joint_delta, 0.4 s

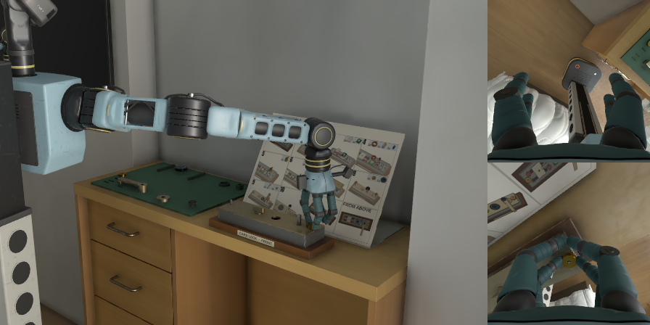R joints 71 104 -86 61 -79 76 -90, 245 -745 73, 4 -4 -100, -69 -72 0, 0, tips 19 -9 128, 19 4 127, -19 18 131, -19 -17 131. L joints 132 86 -99 134 -64 111 -15, 299 300 257, 0 0 -100, 39 -92 0, 112, tips 19 66 131, 19 -66 131, -19 -66 131, -19 66 131. Torso joints 653. Base. Camera -1067 -1218 613, 85 44 -27, 46 -89 0

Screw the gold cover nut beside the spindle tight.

R493504503505498495568515t500493503i500511504m500496499r500502500
